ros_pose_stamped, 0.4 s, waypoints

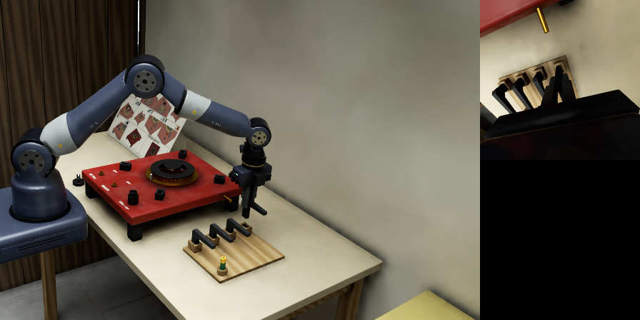R 556 -316 111, 0 3 -100, 100 -5 0, 12. Base. Camera -394 -1350 870, 60 69 -41, 78 -62 9
pose: {position: {x: 0.5562, y: -0.3155, z: 0.1112}, orientation: {x: -0.723, y: -0.690, z: -0.009, w: 0.011}}
gripper: {position: 0.0118}
base: {forward: 0.0000, left: 0.0000, turn_left: 0.000}

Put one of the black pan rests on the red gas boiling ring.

pose: {position: {x: 0.5630, y: -0.2346, z: 0.1836}, orientation: {x: -0.780, y: -0.625, z: -0.005, w: 0.006}}
gripper: {position: 0.0003}
base: {forward: 0.0001, left: 0.0000, turn_left: 0.000}
